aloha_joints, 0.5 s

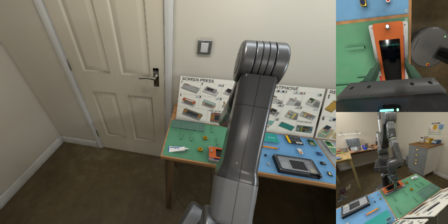R joints -19 47 98 0 35 -95, 502 83 35, 0 0 -100, -91 -42 0, 69. Torso joints 475. Base. Camera -99 52 726, 63 46 -63, 59 -81 0
[-0.331, 0.819, 1.717, -0.002, 0.606, -1.667, 0.63, 0.475, 0.000, 0.000, 0.000]

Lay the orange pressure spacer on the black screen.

[-0.333, 0.827, 1.718, -0.003, 0.596, -1.665, 0.76, 0.475, 0.000, 0.000, 0.000]
